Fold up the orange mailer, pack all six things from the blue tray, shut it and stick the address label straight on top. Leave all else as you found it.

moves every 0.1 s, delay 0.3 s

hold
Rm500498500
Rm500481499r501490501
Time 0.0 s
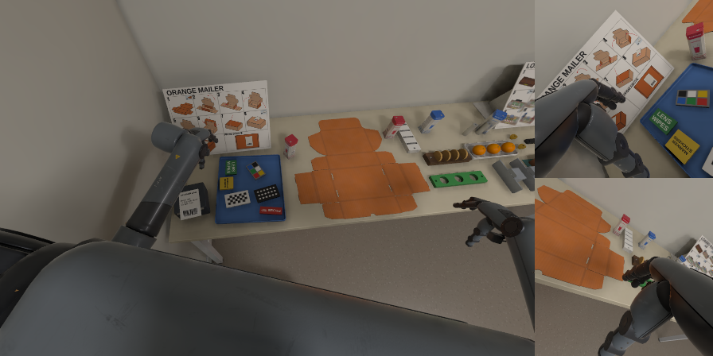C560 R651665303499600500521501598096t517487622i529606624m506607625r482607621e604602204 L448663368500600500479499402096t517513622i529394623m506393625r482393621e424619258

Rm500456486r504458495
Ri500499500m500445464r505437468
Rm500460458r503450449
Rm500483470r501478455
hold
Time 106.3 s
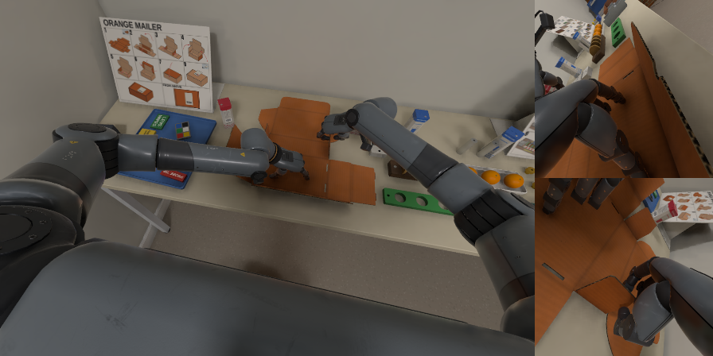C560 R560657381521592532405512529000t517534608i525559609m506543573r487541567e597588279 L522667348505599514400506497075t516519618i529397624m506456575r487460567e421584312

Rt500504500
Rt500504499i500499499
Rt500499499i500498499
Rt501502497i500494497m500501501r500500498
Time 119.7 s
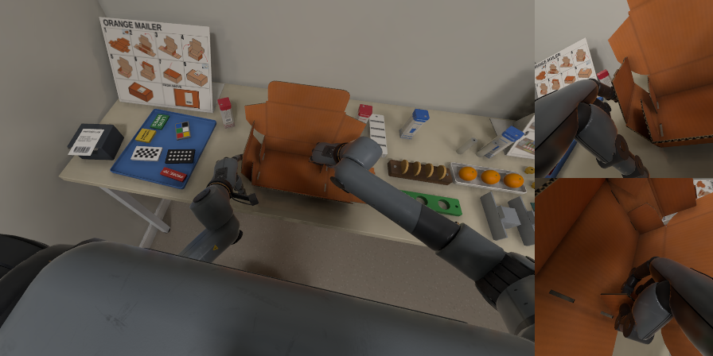C560 R551661356531589533414512550000t518537607i525555607m506545560r486542557e604600257 L483651338518591537522533408072t517513622i529394623m506456575r487460567e427616226

L514500525497508502500
L513499524497513502500i500501500
L512499520498516502500t501499501i500502501
L510500513500518502500i500504501
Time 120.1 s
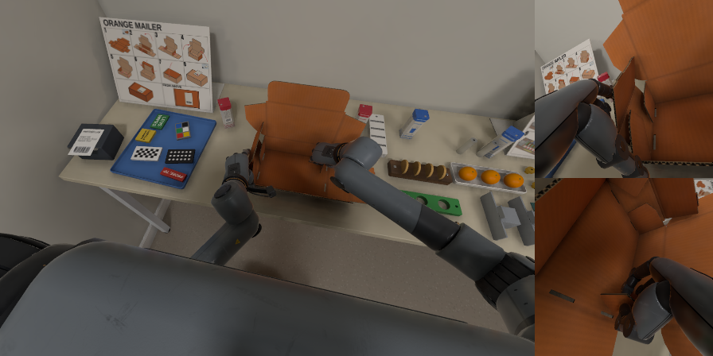C560 R551661356531589533414512550000t518537607i525555607m506545560r486542557e604600257 L489650345516592536521533408072t516514621i529395623m506456575r487460567e433620234

L509502506501519502500i499505502
L509503503500519502500t501497501i499506502
L510503503499519502500i499506502e469489525
L511504503498519502500i499506501e469487530
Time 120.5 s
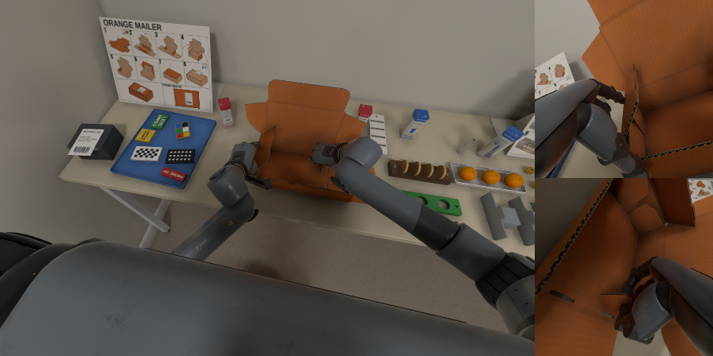C560 R551661356531589533414512550000t518537607i525555607m506545560r486542557e604600257 L493649349522593531496533406071t517514621i529397624m506456575r487460567e425619243

R502514501 L510505503498518503500i499506501
L507505502498512502500
hold
Lt500497501i499505501
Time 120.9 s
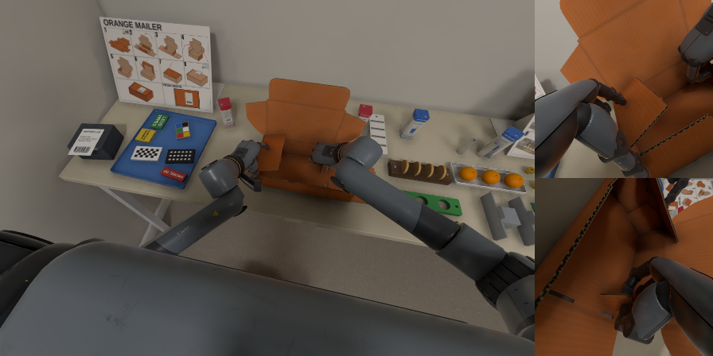C560 R551661357531589533414512550000t518537607i525555607m506545560r486542557e604600257 L496649350526594524470531410069t517514621i528401625m506456575r487460567e413614254

hold
Li499506501
hold
Li499507502
Li499508502
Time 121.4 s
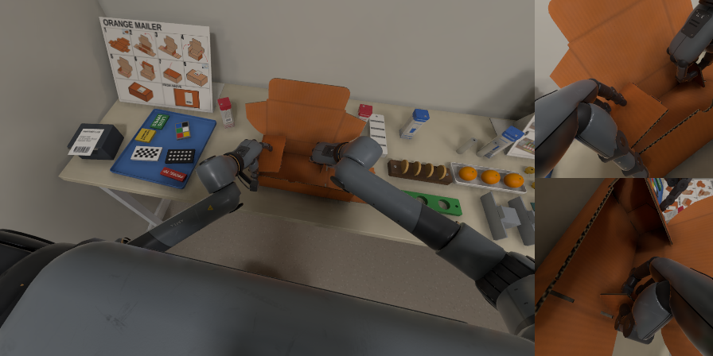C560 R551661357531589533414512550000t518537607i525555607m506545560r486542557e604600257 L497649349527594522467531411067t517513622i528402625m506456575r487460567e411613256

Lt501498501
Li499507501
Lt501498500i499506501
Li500505501
hold
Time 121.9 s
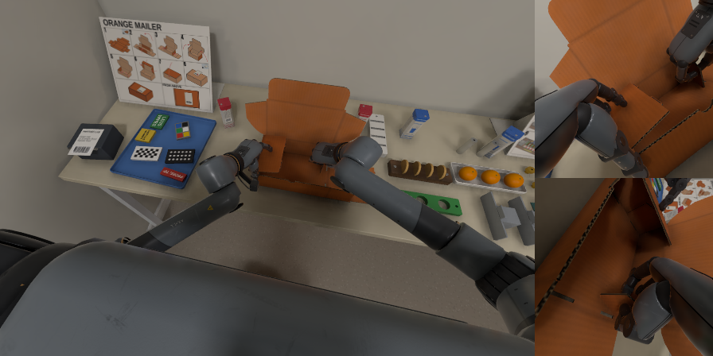C560 R551661357531589533414512550000t518537607i525555607m506545560r486542557e604600257 L497649349527594522466531411066t517512622i528404626m506456575r487460567e411613256

R502514501
Li499504500
Li500503500
hold
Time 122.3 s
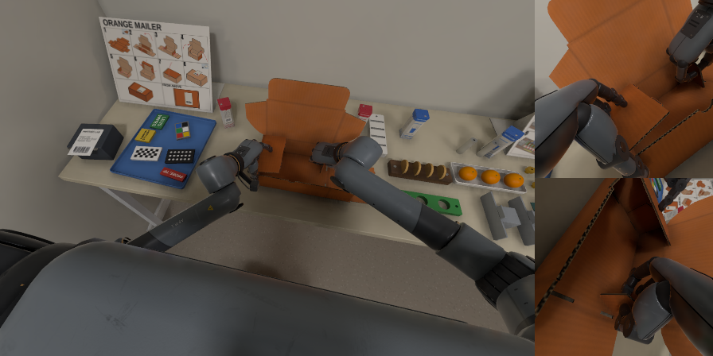C560 R551661356531589533414512550000t518537607i525555607m506545560r486542557e604600257 L497649349527594522466531411064t518511622i528404626m506456575r487460567e411613256

Lt500500501i500504501
hold
Lt500501500
hold
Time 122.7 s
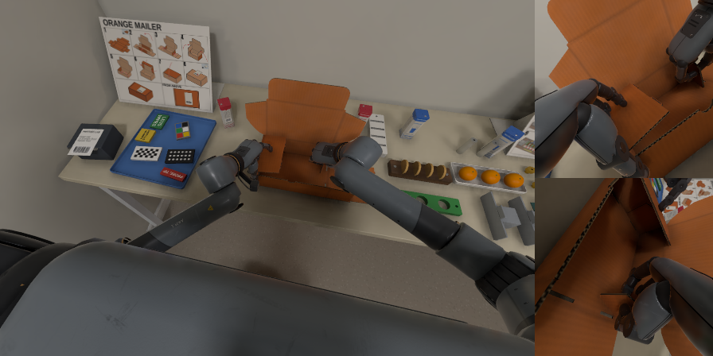C560 R551661357531589533414512550000t518537607i525555607m506545560r486542557e604600257 L497649349527594522466531411065t518512622i528403626m506456575r487460567e411613256

hold
Lt499500500
hold
Lt499499500
hold
Lt500498501
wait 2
Lt500497501
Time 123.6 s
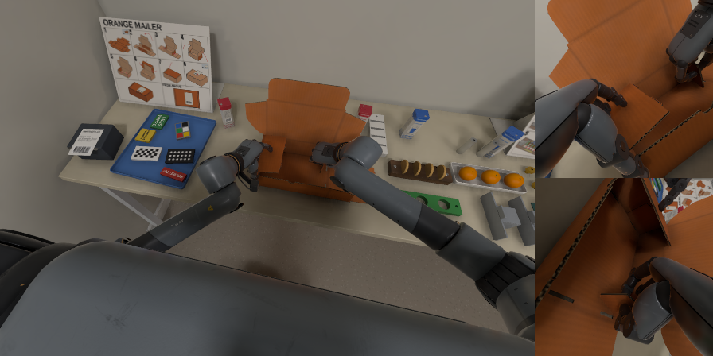C560 R551661357531589533414512550000t518537607i525555607m506545560r486542557e604600257 L497649349527594522466531411067t517513622i528403626m506456575r487460567e411613256

hold
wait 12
Lt501498500
hold
hold
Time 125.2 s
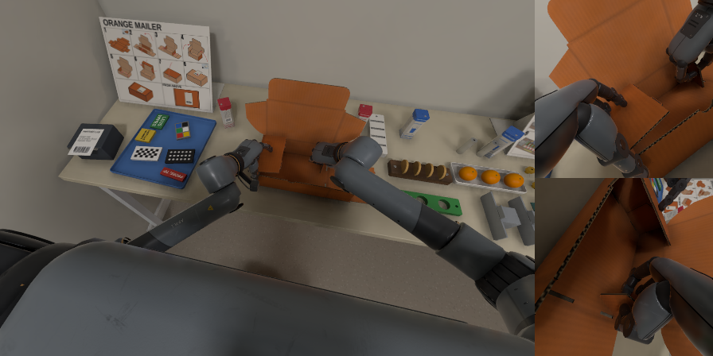C560 R551661357531589533414512550000t518537607i525555607m506545560r486542557e604600257 L497649349527594522466531411066t517512622i528403626m506456575r487460567e411613256

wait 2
Lt500498501
hold
Lt499502500i501491498
Lm500500502
Lm500499514r500501508
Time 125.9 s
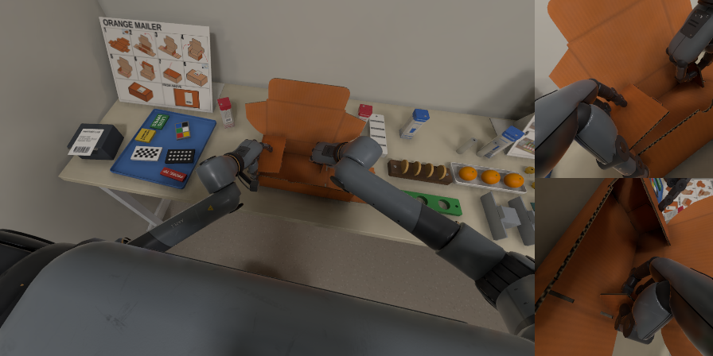C560 R551661357531589533414512550000t518537607i525555607m506545560r486542557e604600257 L497649349527594522466531411065t518511622i528403626m506456575r487460567e411613256

Lm500481537r500497529
Li500499500m500450545r498469550
Lm500442531r496442544
Lm500455512r495444522
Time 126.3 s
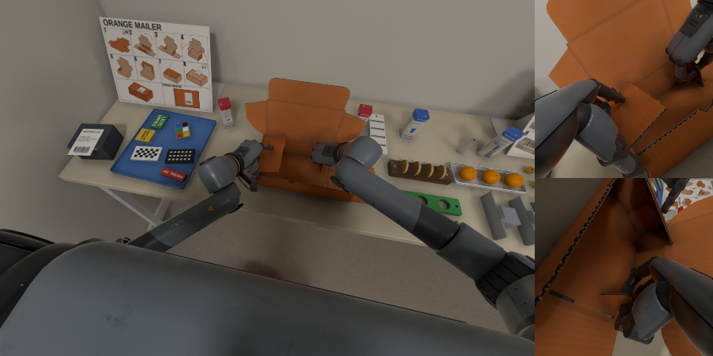C560 R551661357531589533414512550000t518537607i525555607m506545560r486542557e604600257 L497650349527594522466530411073t517514622i529395624m506454594r487462579e411613256

R502514501 Lr497463503
Lm500486499r499484498
Lm500491499r499493499
Lt500498501i500501501m500499500r500499499
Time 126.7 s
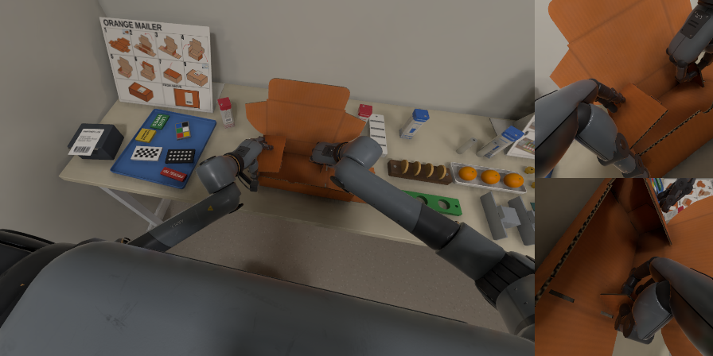C560 R551661357531589533414512550000t518537607i525555607m506545560r486542557e604600257 L497649349527594522467531411096t517514622i529396624m506395624r483400622e411613256

L500501504497504503500t500499501i499507501m500511501r501506500
L499498506492510506500i499511501m500517501r501511500
L498496507489513507500i499514500r501512500
L497497506488514508500i499512500m500512500r501511500
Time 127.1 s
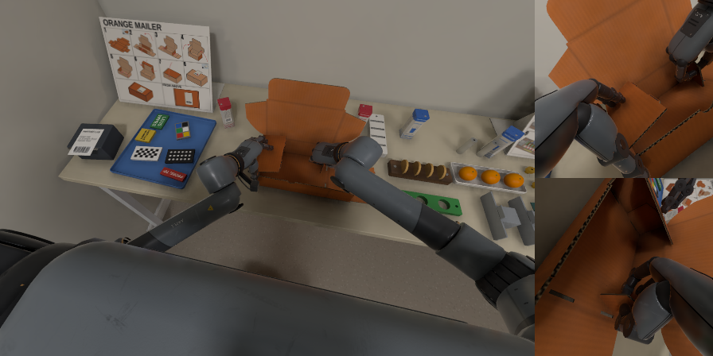C560 R551661357531589533414512550000t518537607i525554607m506545560r486542557e604600257 L497649349526595520464529411096t517514621i529396624m506392624r482396621e410612258

L498498504489514508500i499511500m500513500r501511500
L499498504490515509500i499507500m500513500r500505500
L500499504492515508500m500513500r500505500
L499500505494516508500t500487503i500504500m500501500r500502500
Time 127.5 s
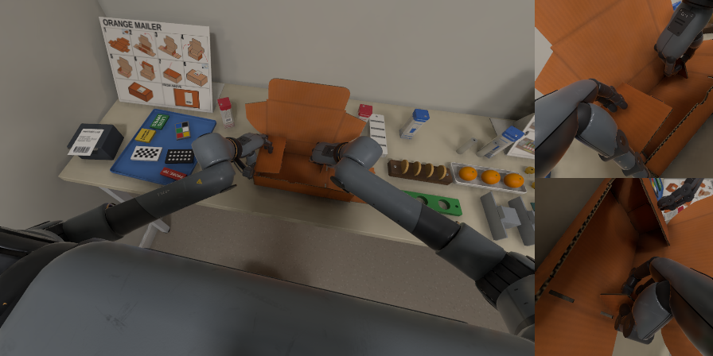C560 R551661356531589533414512550000t518537607i525555607m506545560r486542557e604600257 L495646350517598502445512417089t517513621i527412625m506403624r484412621e402600276

L499500506496517508500t500474504i499512500m500503501r500502500
L500500506498517508500t501465502i499517499m500506500
L501500506500517507500t501472499m500507500
L501501506500518507500t501481497m500508500
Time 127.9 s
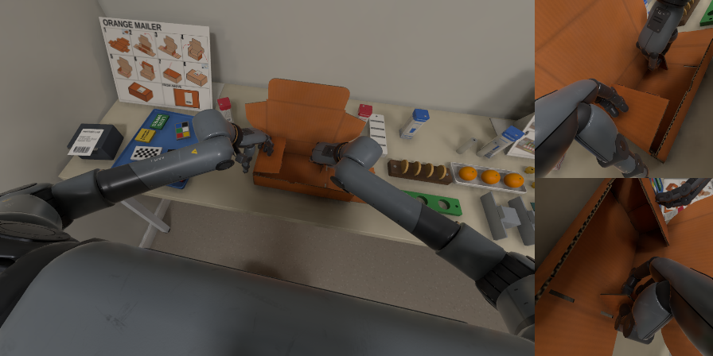C560 R551661356531589533414512550000t518537607i525554607m506545560r486542557e604600257 L494645351505600492427498432069t517500625i527419625m506412624r484416621e400591289

L501501506500518506500t499506499i501490501m500503501r500504500
L501501506501518505500t499513499i501488501m500502501
L501501505502518504500t499516500i501486501m500497501r500499500
L502501505502518504500i501487501
